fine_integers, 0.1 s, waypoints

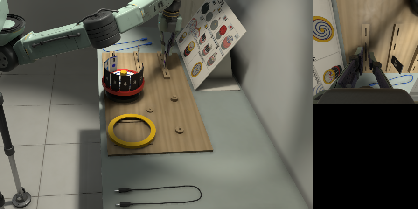R 801 126 105, 0 -1 -100, -100 1 0, 13. Base. Camera 509 -1135 826, 17 77 -61, 99 -15 9
80131,12617,10474,22105,-22233,15,1292,0,0,0

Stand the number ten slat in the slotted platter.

80109,12579,8640,22203,-22210,-35,0,4,2,0
